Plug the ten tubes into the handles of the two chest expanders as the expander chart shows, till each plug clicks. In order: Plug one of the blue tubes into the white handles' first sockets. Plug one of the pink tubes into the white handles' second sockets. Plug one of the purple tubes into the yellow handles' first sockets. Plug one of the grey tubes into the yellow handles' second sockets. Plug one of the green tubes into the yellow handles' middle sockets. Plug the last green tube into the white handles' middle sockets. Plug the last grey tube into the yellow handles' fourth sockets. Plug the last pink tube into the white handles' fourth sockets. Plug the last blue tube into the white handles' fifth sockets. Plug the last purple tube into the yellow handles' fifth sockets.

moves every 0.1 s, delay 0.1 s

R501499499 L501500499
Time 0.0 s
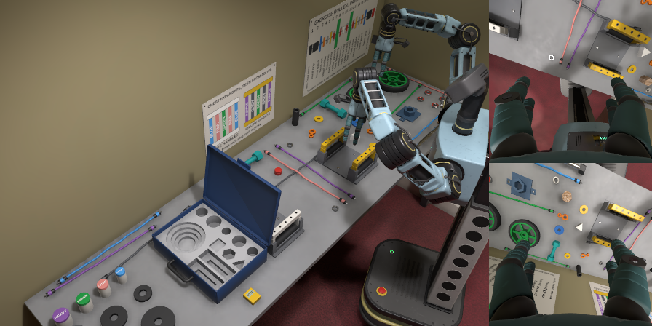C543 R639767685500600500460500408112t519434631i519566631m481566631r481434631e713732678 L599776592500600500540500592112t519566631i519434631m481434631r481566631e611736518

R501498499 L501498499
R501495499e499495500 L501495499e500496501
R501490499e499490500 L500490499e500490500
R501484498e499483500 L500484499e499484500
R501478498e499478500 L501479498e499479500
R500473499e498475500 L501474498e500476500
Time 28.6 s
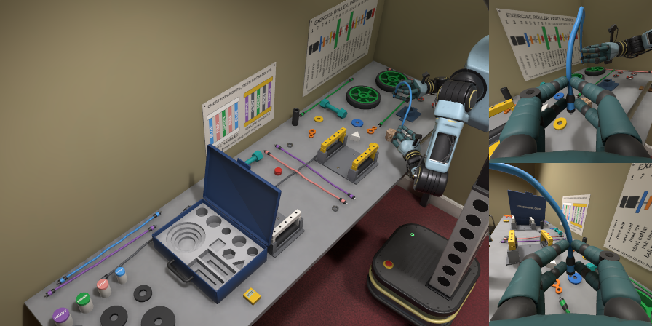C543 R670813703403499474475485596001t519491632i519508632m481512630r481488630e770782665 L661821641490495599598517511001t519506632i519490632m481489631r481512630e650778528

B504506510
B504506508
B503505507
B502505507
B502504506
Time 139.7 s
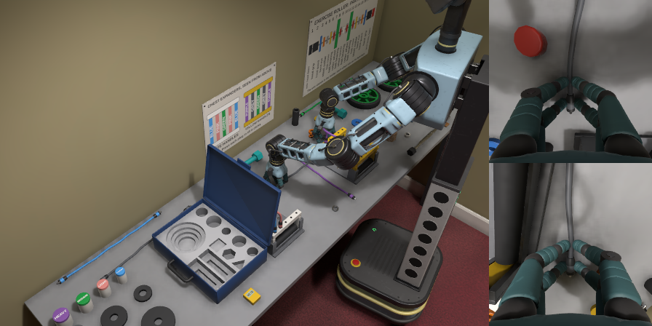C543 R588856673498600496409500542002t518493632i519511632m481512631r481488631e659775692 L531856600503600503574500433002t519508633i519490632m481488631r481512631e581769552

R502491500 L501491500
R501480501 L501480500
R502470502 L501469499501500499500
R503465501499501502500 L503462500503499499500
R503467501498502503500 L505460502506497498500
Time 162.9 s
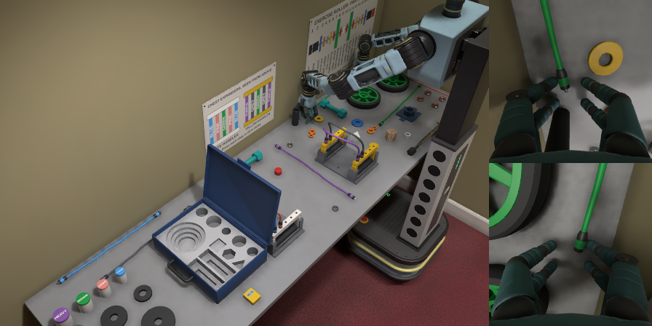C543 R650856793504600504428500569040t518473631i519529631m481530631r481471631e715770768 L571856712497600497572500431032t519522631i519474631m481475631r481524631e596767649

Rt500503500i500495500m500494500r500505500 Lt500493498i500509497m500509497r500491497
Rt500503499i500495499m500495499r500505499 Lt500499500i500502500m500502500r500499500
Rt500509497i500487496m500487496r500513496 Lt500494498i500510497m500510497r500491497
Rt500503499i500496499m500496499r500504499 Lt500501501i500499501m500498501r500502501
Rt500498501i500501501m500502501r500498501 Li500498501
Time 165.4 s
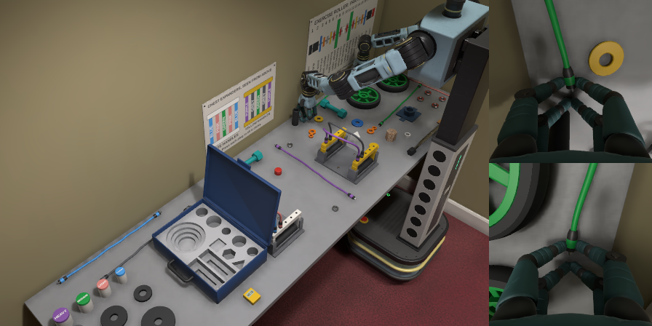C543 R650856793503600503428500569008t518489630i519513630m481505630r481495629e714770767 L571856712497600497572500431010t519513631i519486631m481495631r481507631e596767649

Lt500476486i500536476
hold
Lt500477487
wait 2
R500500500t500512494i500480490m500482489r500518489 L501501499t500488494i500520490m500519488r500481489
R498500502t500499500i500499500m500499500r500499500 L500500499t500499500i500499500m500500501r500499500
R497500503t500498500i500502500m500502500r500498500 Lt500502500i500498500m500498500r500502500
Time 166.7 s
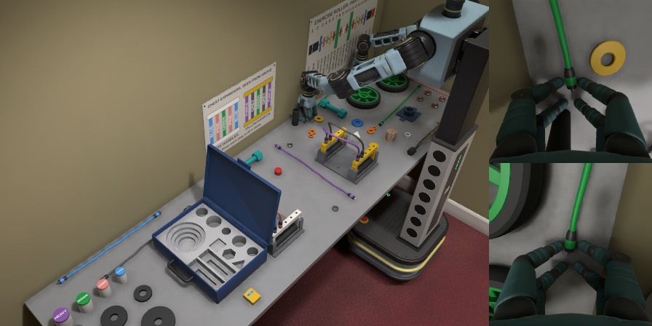C543 R649856794504600503428500569020t518483630i519519630m481514630r481486630e713770767 L571857712497600497572500431021t519519630i519482630m481486631r481515631e596766649

R498491497499500501500i500503501r500497501e501495504 L503491501i500496501
R496486494498500502500t500502500i500496500r500498500 L506487504501500499500t500497500i500504500m500499500
R491485488497500503500m500501500 L511485510503500497500t500495500m500499500
R486486483496500504500 L516486515505500495500i500505500
R485490484496500504500 L516489516505500495500
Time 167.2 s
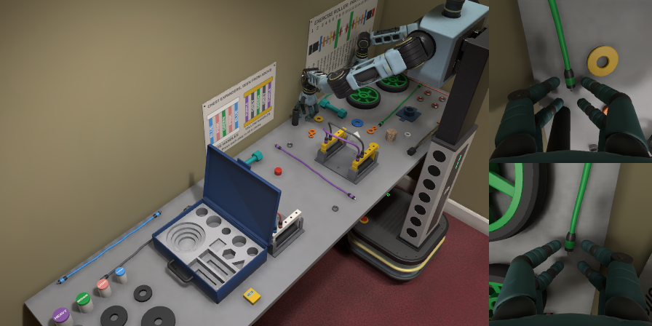C543 R648853793502600502428500569027t519479631i519523631m481518631r481481631e714769769 L572853713497600497572500431029t519522631i519477631m481482631r481519631e595765648

R488493487496500504500 L513493512504500496500
R494496492 L508496507
hold
L502499500
hold
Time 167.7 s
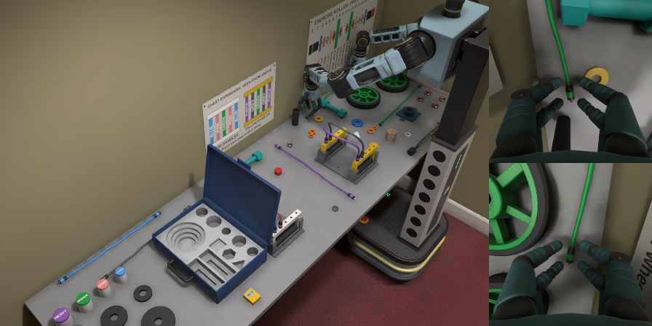C543 R643850787497600497428500569023t518481631i519520631m481519631r481481631e714769768 L577850719503600503572500431022t519519631i519481631m481481631r481519631e595765649

hold
hold
hold
R500498499500502500500t500501499i500497499m500497499r500503499 L501498499500499500500t500501500i500499500m500499500r500501500
R500496500500505500500t500507498i500489497m500488496r500511497 L501496500500497500500
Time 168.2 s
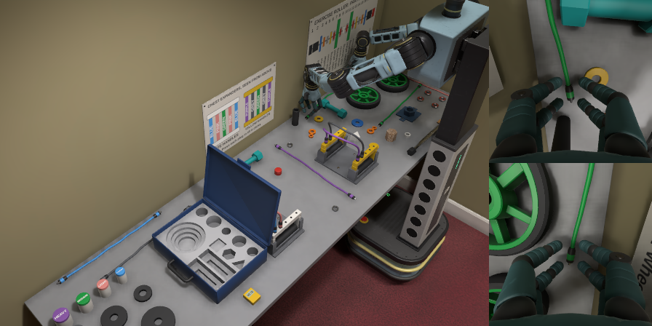C543 R643850787497600497428500569023t518481631i519520631m481519631r481481631e714769768 L577850719503600503572500431022t519519631i519481631m481481631r481519631e595765649

R499493500500509500500t500502500i500496499m500495499r500504499 L500493500500495500500
R499491500500514500500t500507498i500489496m500488496r500511496 L500490501500493500500
R498490500500517500500t500497501i500504502m500506502r500495502 L500489501500491500500
R498491501500517500500 L501491501500491500500
R498496500500514500500t500496502 L501496501500492500500
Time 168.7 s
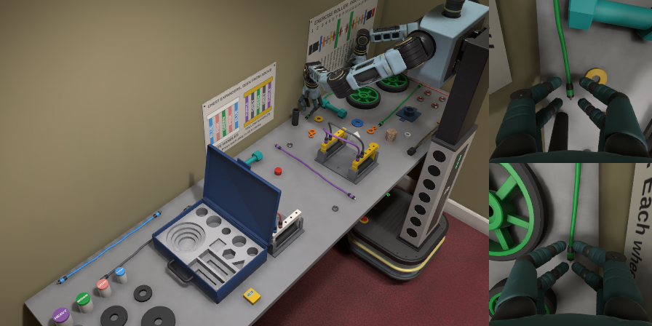C543 R642847787497600497439500579008t518487629i519511628m481509628r481490628e714769768 L577847719503600503578500437024t519520631i519480631m481480631r481520631e594765648

R499501500500511500500m500504501 L501501501500494500500
R499505499 L501505500
R500505499 L501505500
R500504499 L501504499
hold
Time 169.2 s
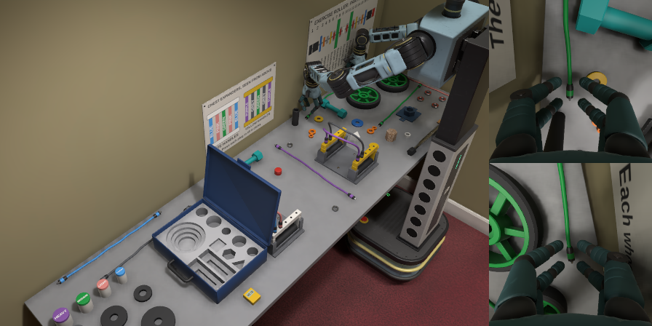C543 R641847788496600497452501588018t518483631i519517631m481517631r481483631e713770768 L577847720503600503583500444024t519520631i519480631m481480631r481520631e595765649

hold
hold
R501504499501501501500 L501504500
R500510499 L501510501
R500517499 L502517501
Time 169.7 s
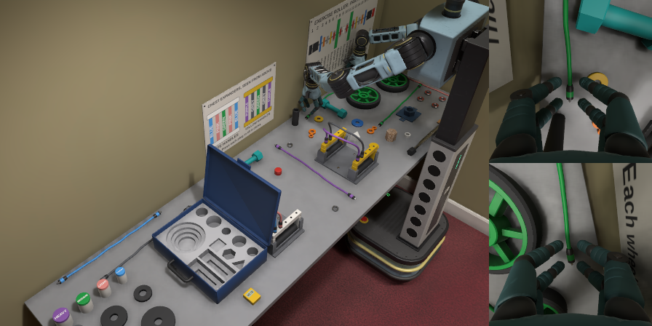C543 R641849788496600498452500588018t518483631i519517631m481517631r481483631e713770767 L577849720503600504583500444024t519520631i519480631m481480631r481520631e595765649

R500520499 L502521501500500501500
R500518499 L501519500
R500513499 L501513500
hold
R501502499
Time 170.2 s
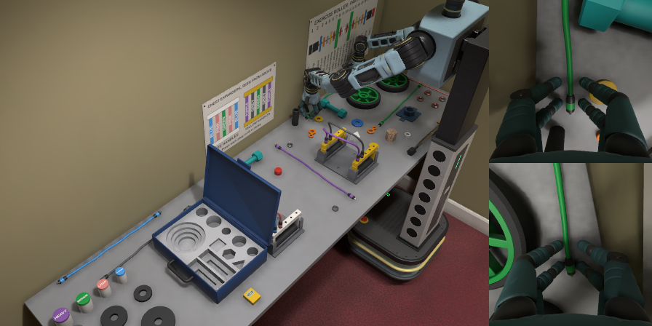C543 R640856788496600498453500588018t518483631i519517631m481517631r481483631e710771764 L577856721502600503583500444024t519520631i519480631m481480631r481520631e599768653

hold
Rt500505500i500495500m500496500r500504500 Lt500495500i500505500m500505500r500496501
hold
Rt500505500i500495500m500496500 Lt500495500i500505500r500496500
Rt500505500i500495500m500496500r500504500 Lt500495500i500505500m500505500r500494500
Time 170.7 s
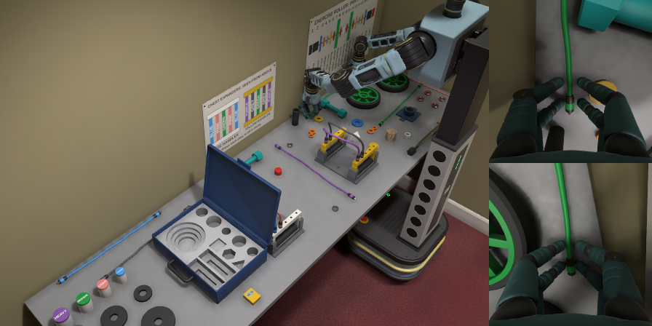C543 R641856787496600498453500588011t518487631i519514631m481515631r481485631e709772764 L578856720502600503583500444016t519516631i519484631m481483631r481518631e599768653

Rt500505500i500495500m500495500r500504500 L500502500501500500500t500495500i500505500m500505500
Rt500506500i500495500m500501500r500502500 Lt500495500i500505500m500505500r500494500
Rt500506500i500494500m500501500r500499500 Lt500495500i500505500m500502500r500494500
Rt500507499i500493499 Lt500495500i500505500m500499500r500499500
Rt500504498i500495498m500498499r500502499 Lt500494500i500506500
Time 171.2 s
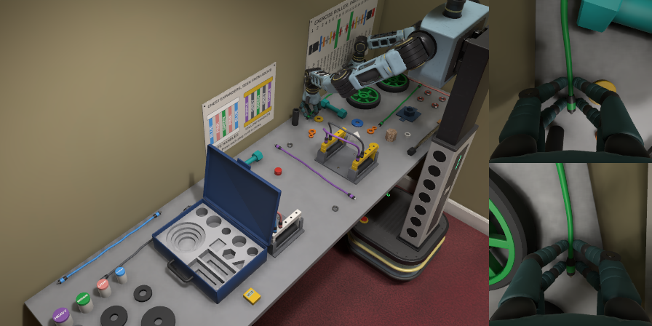C543 R641856787496600498453499588004t518491633i519511633m481515631r481486631e709772764 L578856720502600503583500444005t519510632i519489632m481487632r481516632e599768653

Rt500514493i500480490m500482493r500518493 Lt500493499i500507499m500500499
Rt500524486i500467479m500469483r500531483 Lt500497498i500504498m500502499r500497499
Rt500530480i500460469m500462474r500538474 Lt500486493i500520490m500518493r500482493
Rt500530481i500460470r500537475 Lt500477487i500533479m500531483r500468483
Lt500471481i500541469m500538474r500461474
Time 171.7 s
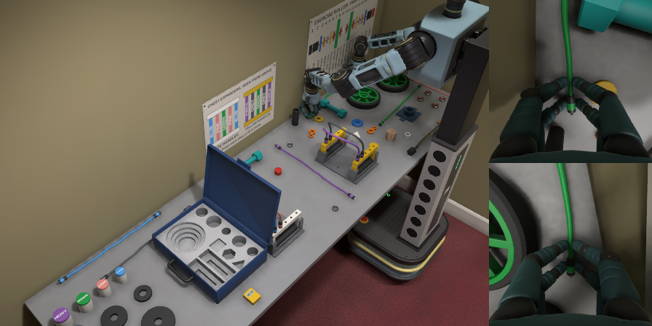C543 R641856787496600498453500588002t518491632i519509632m481512630r481488630e709772764 L578856720502600503583500444003t519509632i519490632m481489631r481514631e599768653

Rm500463475 Lr500461474
Li500540470
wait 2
R501496500 L500496499
R501490500 L500490499
R501478500 L500478499
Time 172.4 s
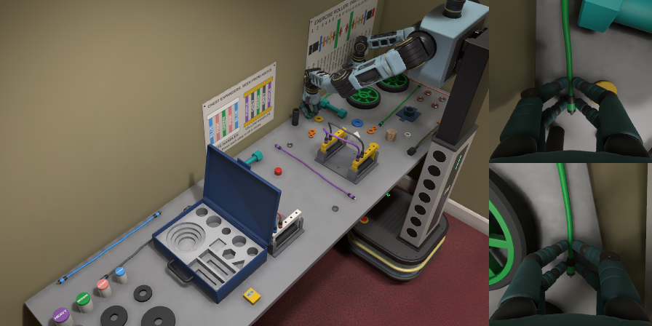C543 R641856788496600498453500588002t518491632i519509632m481512630r481488630e709772764 L578856720502600504583500444001t519508632i519491632m481489630r481513631e599768653

R502468499500500501500 L503467497501500499500e485489485
R501464497499499504500e519491513 L509460496504500497500e483487478
R499467494498498508500 L517458495507500495500
R496475491496497513500 L526460495510500492500
R493482489495496517500 L534464495514500489500
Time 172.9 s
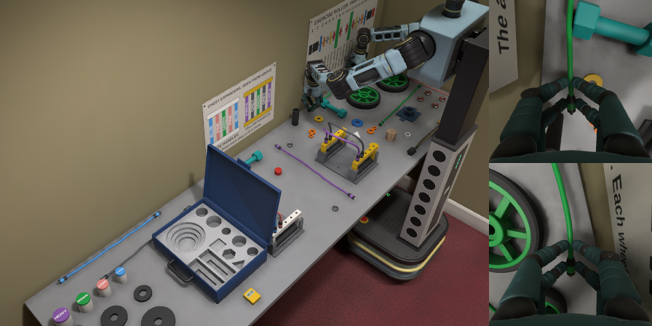C543 R640844787491600498452498588002t518491632i519509632m481512630r481488630e717769769 L580843720504600508583501444001t519508632i519491632m481489630r481513631e593764644

R492487489495496520500 L541467495516501487500
R491490488495496521500 L544468495518501486500
R491492487495496522500 L545468495518500486500
R490492487495495522500 L545468495518500486500
R490492487495495522500 L545469495518501485500
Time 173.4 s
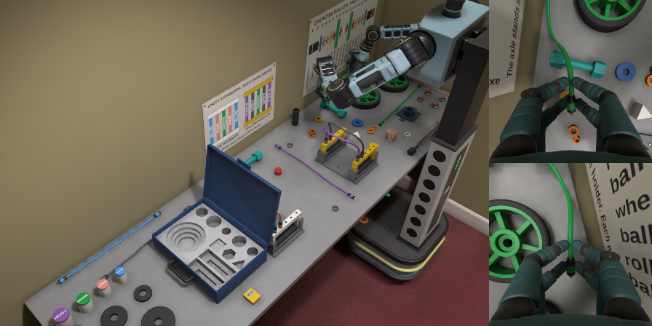C543 R636838783467594490449491585002t518491632i519509632m481512630r481489630e728770769 L595829719518594529583501444001t519508632i519491632m481489630r481513631e591763626

R490493487494495522500 L546469494519501485500
R490493487494495523500 L546469495519501485500
R490493487494495523500 L546469495519500486500
R490493487495495523500 L546469495519500486500
R490493487495496522500 L546469495519501486500
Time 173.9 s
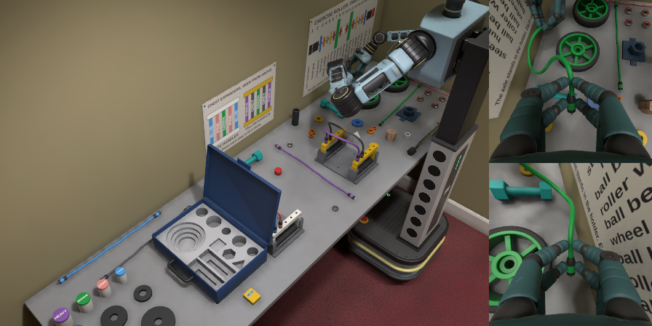C543 R630834776437574477446480582002t518491632i519509632m481512630r481489630e736773766 L617814718537575555582501443001t519508632i519491632m481489630r481513631e594761612

R490493488495496522500 L546469495519501486500
R489493487495496522500 L545469496519501486500
R489493488495496522500 L545469496519500486500e508500485
R489493487495496522500 L545470496518500486500t500472482
R489491487495498520500 L541473495518498487500
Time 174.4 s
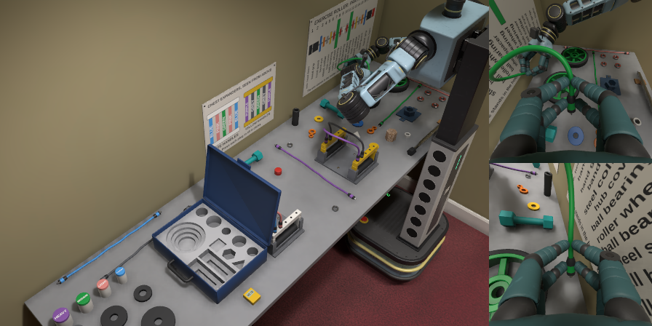C543 R625831770419548467449470581001t518491632i519509632m481512630r481489630e736780758 L637800717550548572582501443001t519508631i519491632m481489630r481513631e597760603

R488490486495501518500 L535478494517495489500
R487486485494506514500 L525486493515491493500
R485482485492511511500 L516492493512486496500
R485479484491514507500 L508498492510483498500
R484477485491516506500 L504501491510481498500e519504484
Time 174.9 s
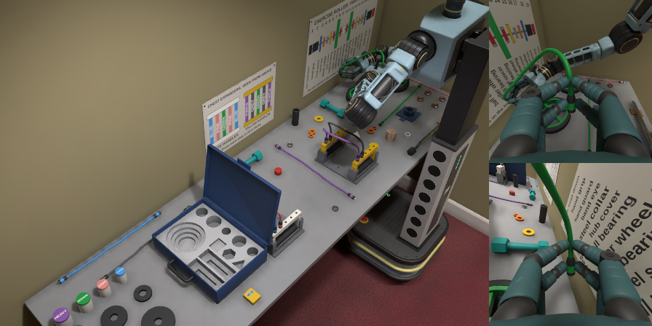C543 R619825764408523467461466586001t519492632i519509632m481512630r481489630e733786748 L651791715547522585587503451000t519507631i519491632m481489630r481513631e603762596

R484476485491518505500 L501503491509479499500e526508482
R484476485490518505500 L500503491509478499500e528510484
R484476485490518504500 L500504491508478500500e527511487
R484476485490518504500 L500504491508479500500
R483475485490518505500 L500504492508479500500
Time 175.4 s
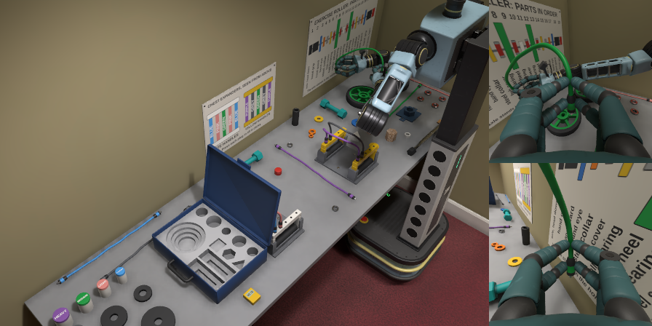C543 R611815758401513490487477597001t518492632i519509632m481512630r481489630e736789739 L650791711518509598598506481000t519507631i519491632m481489630r481513631e613765590

R483474485490518505500 L500504492508479500500
R483474484490518505500e493495519 L500504492508478500500
R485474485490518505500e488495519 L501504492508478499500
R485476485490518504500e483500503 L501504492508479499500
R485477485490518504500e479505488 L501504492508479500500
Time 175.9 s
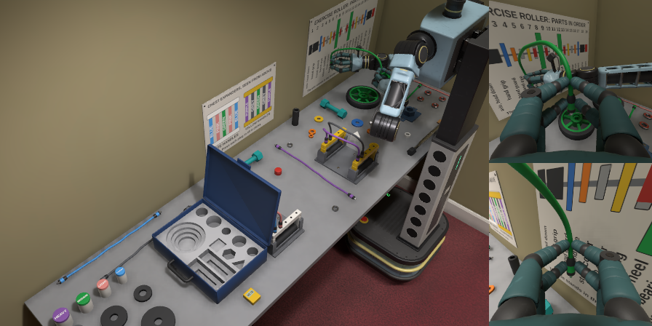C543 R604804752401507516515493599001t518492632i519509632m481512630r481489630e733788741 L649793708486497599599506514000t519507631i519491632m481489630r481513631e626771588

R485478485491516503500 L500503492508480500500
R487481487492514503500 L501503493507482500500
R490485490494511502500 L501502495505487500500
R493489494496508502500 L501502497503491500500
hold
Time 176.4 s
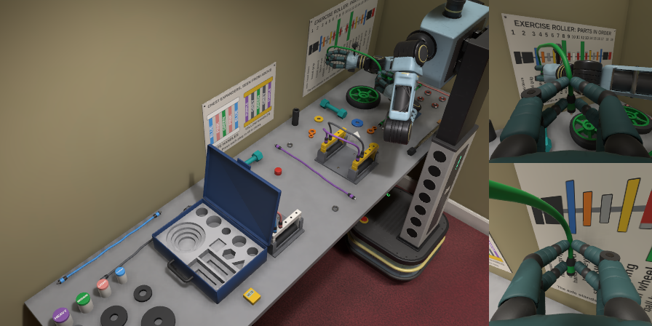C543 R597795747407506537538507592001t518492632i519509632m481512630r481489630e724791734 L649794705459486590591503542000t519507631i519491632m481489630r481513631e638778591

R499497499
hold
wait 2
B500500501
B499500502
B499499504
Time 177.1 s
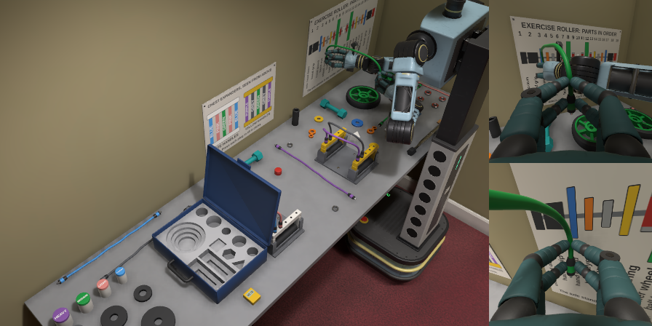C543 R596793746409506541541509591001t518492632i519509632m481512630r481489630e723791732 L648795704455485588589502545000t519507631i519491632m481489630r481513631e640778591

B499499505
B498499506
B497499508
B497499509
B497499510
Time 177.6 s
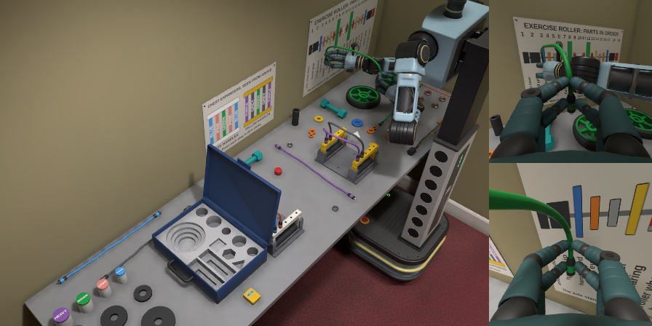C543 R595794744408506539539509592001t518492632i519509632m481512630r481489630e722791732 L648795703454485587588502547000t519507631i519491632m481489630r481513631e643778590

B497499511
B497499512
B497499513
B496498513
B496498514
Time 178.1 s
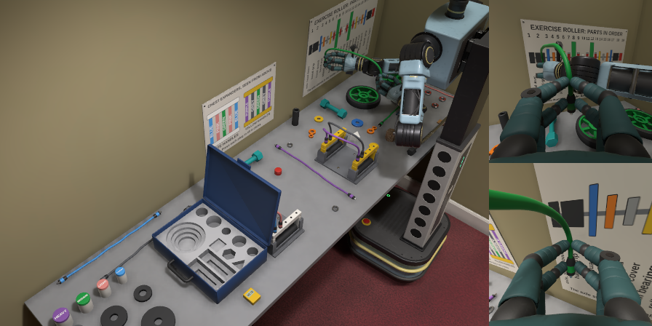C543 R594793738406506534535509593001t518492632i519509632m481512630r481489630e721791732 L648795700450485585586502551000t519507631i519491632m481489630r481513631e648778587

B496498515
L501499500 B495498516
B495498517
B495498517
B495498517
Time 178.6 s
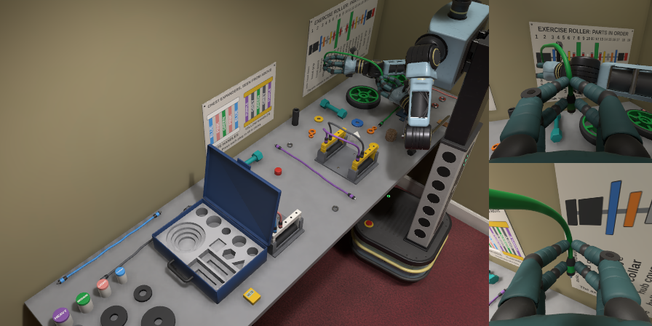C543 R592793731404506529529509595001t518492632i519509632m481512630r481489630e719791733 L649794696445485582583502556000t519507631i519491632m481489630r481513631e655778583

B495498517
B495498518
B495498518
B495498518
B495498517
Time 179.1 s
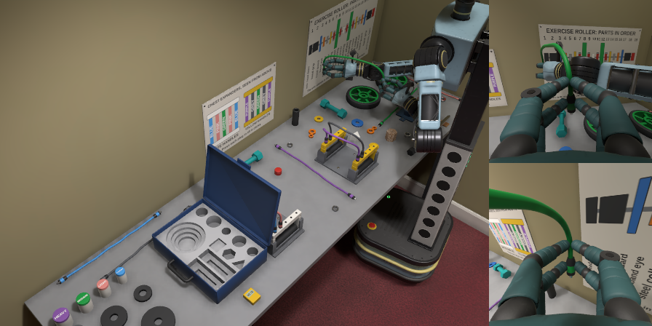C543 R591793723403506522523509597001t518492632i519509632m481512630r481489630e717791733 L650794691440485578579502561000t519507631i519491632m481489630r481513631e663778579

B495498517
B495498517
B495498517
B495498516
B496498515
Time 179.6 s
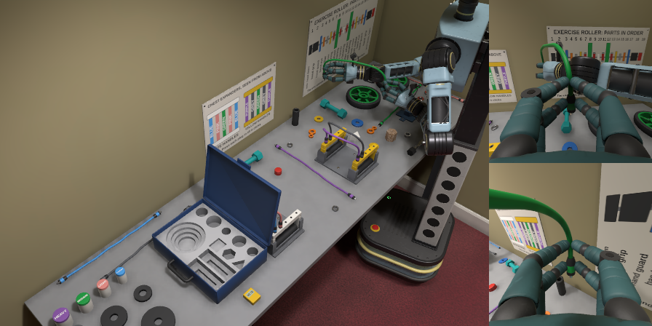C543 R590793714401506516517509598001t518492632i519509632m481512630r481489630e716791733 L651794687435485574575502566000t519507631i519491632m481489630r481513631e672778576

B496498515
B496498514
B496498513
B497498512
B497499512
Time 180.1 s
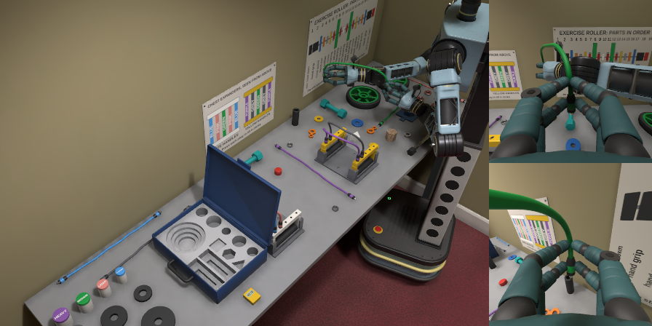C543 R590793707401506511511509599001t518492632i519509632m481512630r481489630e714791733 L652794683431485570571502570000t519507631i519491632m481489630r481513631e679778574

B497499511
B497499509
B498499508
B498499507
R501500500 B498499506
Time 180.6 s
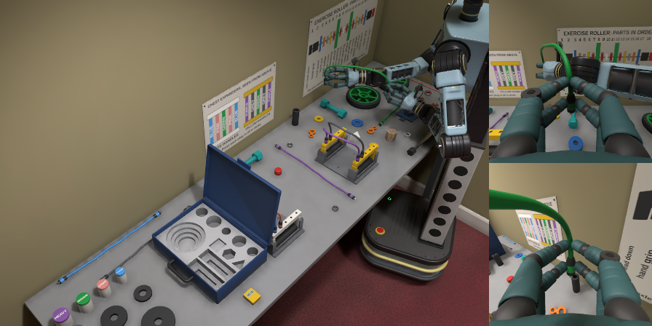C543 R590793702400506507507509599001t518492632i519509632m481512630r481489630e713791733 L653794681428485568568502573000t519507631i519491632m481489630r481513631e684778572

B499500504
B499500503
hold
hold
B500500501
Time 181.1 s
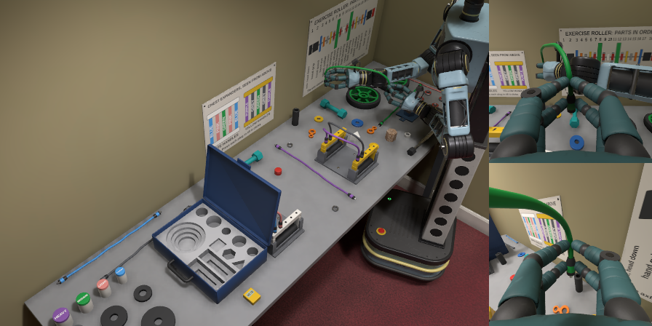C543 R590794700400506505506509599001t518492632i519509632m481512630r481489630e713791732 L653794680427485567567502574000t519507631i519491632m481489630r481513631e686778572

B499499503
B499499504
B499499505
B498499507
B497499509
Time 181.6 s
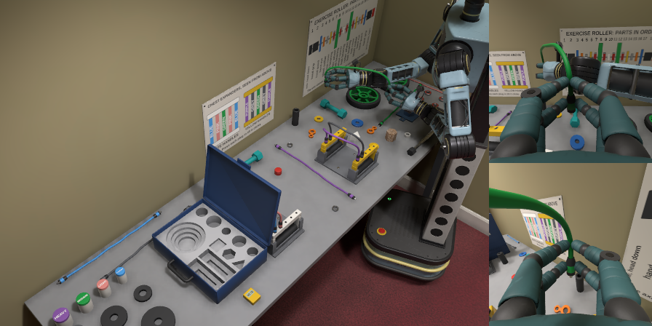C543 R590794699400506504505509599001t518492632i519509632m481512630r481489630e712791732 L653794679426485566566502575000t519507631i519491632m481489630r481513631e687778571

B497499510
B497499511
B497499512
B496499513
B496498514
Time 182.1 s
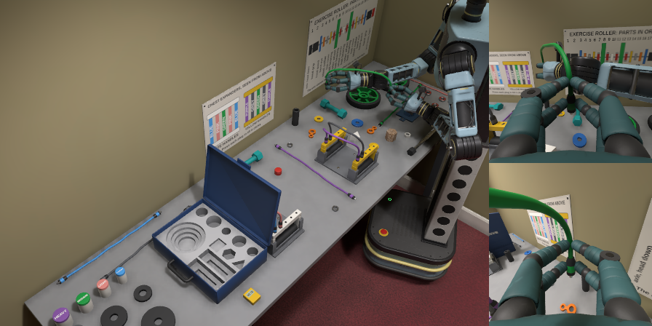C543 R590794695400506501501509600001t518492632i519509632m481512630r481489630e711791732 L654794677424485563564502577000t519507631i519491632m481489630r481513631e693778570

B496498515
B495498516
B495498516
B495498517
B495498517
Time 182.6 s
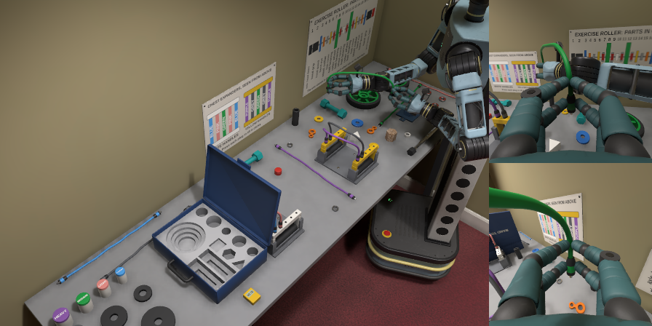C543 R591794687400506494495509599001t518492632i519509632m481512630r481489630e710791732 L656794673420485558559502581000t519507631i519491632m481489630r481513631e701778569

B495498518
B495498518
B495498517
B495498517
B495498517
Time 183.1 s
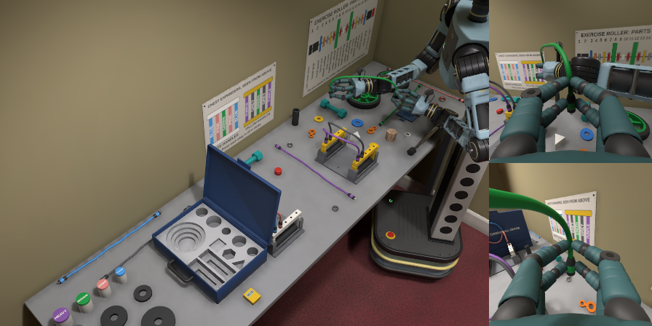C543 R593794678401506488488509599001t518492632i519509632m481512630r481489630e708791731 L659794669416485553553502585000t519507631i519491632m481489630r481513631e710778568

B496498516
B496498516
B496498515
B496498514
B496498513
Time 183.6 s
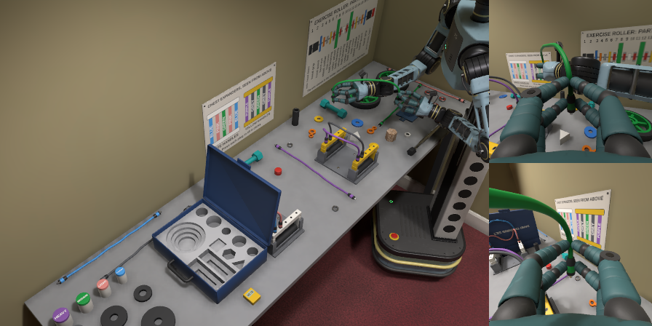C543 R594794671402506482482509598001t518492632i519509632m481512630r481489630e706791731 L661794666413485547548502588000t519507631i519491632m481489630r481513631e718778568

B496498513
B497499511
B497499510
B497499509
B498499507
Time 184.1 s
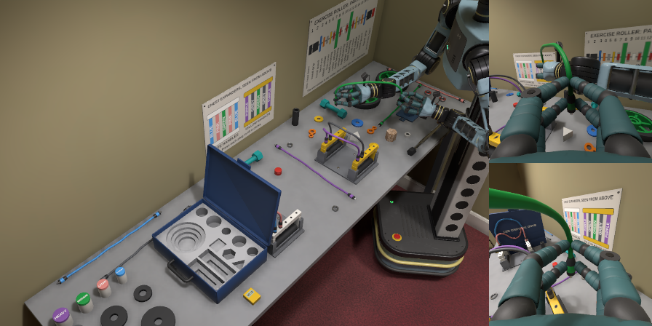C543 R596793666403506478478509597001t518492632i519509632m481512630r481489630e705791730 L663794664411485544544502590000t519507631i519491632m481489630r481513631e724778568

B499499505
B499500504
B499500503
hold
hold
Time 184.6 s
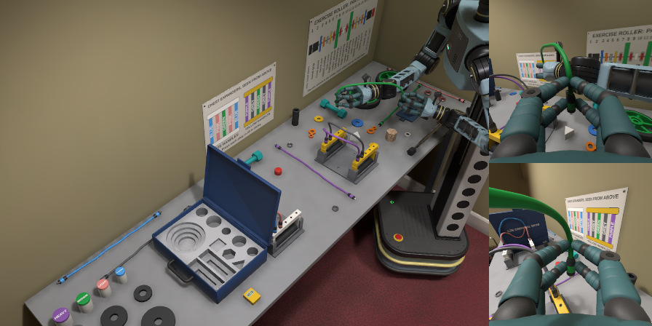C543 R597794663403506475476509597001t518492632i519509632m481512630r481489630e705791730 L664794662410485542542502591000t519507631i519491632m481489630r481513631e727778569

hold
R501502499 L497502497500499500500
R501505498 L491504491500497499500
R500510495501499501500 L482509482499494498500
R500513493502498501500 L474513474499491497500
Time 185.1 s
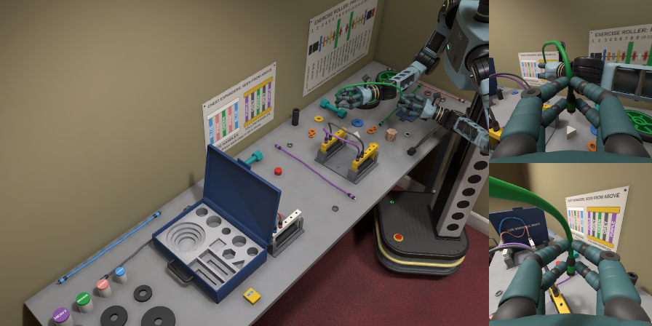C543 R597794662403506475476509597001t518492632i519509632m481512630r481489630e705791730 L662795661410485541541502591000t519507631i519491632m481489630r481513631e727778568

R500518491502498501500 L466517466499488496500
R500521489502497501500 L461520461498487496500
R500523489503497501500 L458521459498486495500
R500523488503497502500 L457521458498485495500
R501523489503497502500 L457521458498485495500
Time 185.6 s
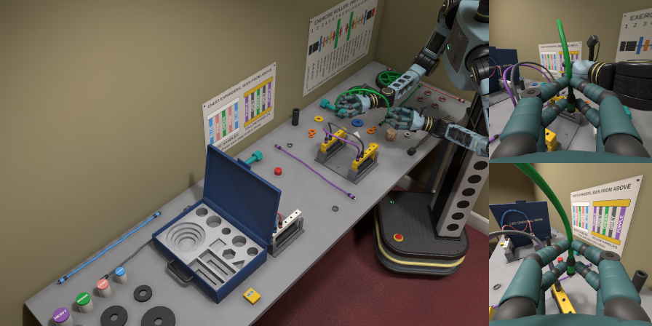C543 R597802658404505472473506596001t518492632i519509632m481512630r481489630e704791727 L647803646404491526526502597000t519507631i519491632m481489630r481513631e725777566

R501523489 L458521459498485495500
R501523490502498501500 L462523463499487495500
R500524492502498501500 L468523469499489496500e489506505
R500524495 L477523478499492497500
R501522497501499500500 L486521486499494498500
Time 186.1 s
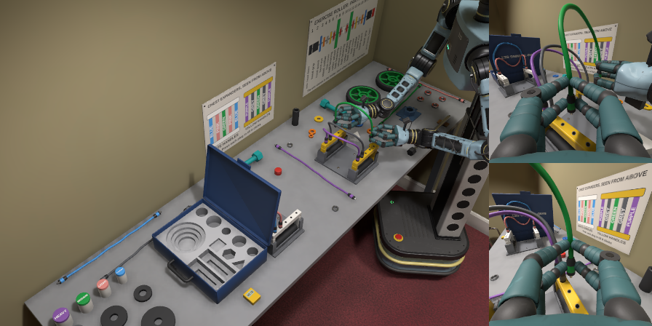C543 R596814653405503469469501595001t518492632i519509632m481512630r481489630e699790724 L628814627400498505505503600000t519507631i519491632m481489630r481513631e721779568

R501517499 L494517493
R502511500 L499511498
R501506501 L501506500
L501502501500500499500
hold
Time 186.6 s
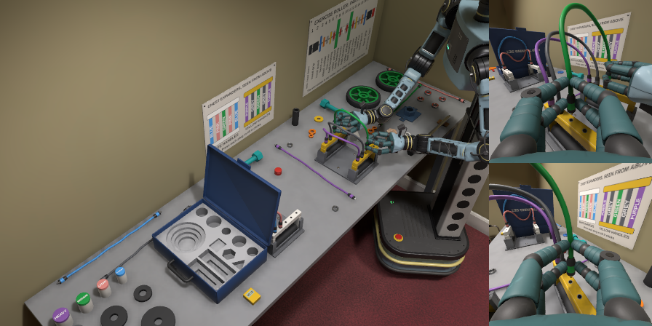C543 R596820652405503469469501595001t518492632i519509632m481512630r481489630e696789722 L626820624400499501501504600000t519507631i519491632m481489630r481513631e719781570

L501500501
hold
R501500500
R501503500 L502503500500500503500
R500505499 L503507499500500505500
